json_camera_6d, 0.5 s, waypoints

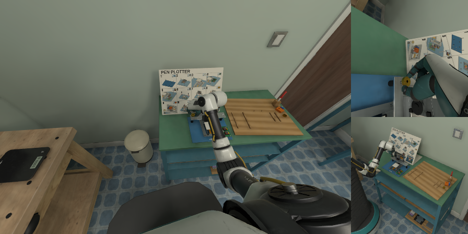R 112 -17 760, 10 45 89, -90 -34 27, 9, tips 15 30 125, 15 65 126, 6 44 67, -10 41 60, -22 40 54. Base. Head -15 48. Camera 655, 1 -65 -76
{"arm": {"position": [0.112, -0.017, 0.760], "rotation": [-0.420, 0.827, -0.374, -0.902, -0.336, 0.271], "gripper": 0.009, "thumb": [0.015, 0.030, 0.125], "index": [0.015, 0.065, 0.126], "middle": [0.006, 0.044, 0.067], "ring": [-0.010, 0.041, 0.060], "little": [-0.022, 0.040, 0.054]}, "base": [0.000, 0.000, 0.000], "head": [-0.260, 0.837]}

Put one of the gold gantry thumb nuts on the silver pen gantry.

{"arm": {"position": [0.112, -0.012, 0.765], "rotation": [-0.419, 0.827, -0.374, -0.902, -0.335, 0.271], "gripper": 0.000, "thumb": [0.016, 0.035, 0.124], "index": [0.016, 0.060, 0.125], "middle": [0.006, 0.044, 0.067], "ring": [-0.011, 0.042, 0.060], "little": [-0.022, 0.040, 0.054]}, "base": [0.000, 0.000, 0.000], "head": [-0.260, 0.837]}
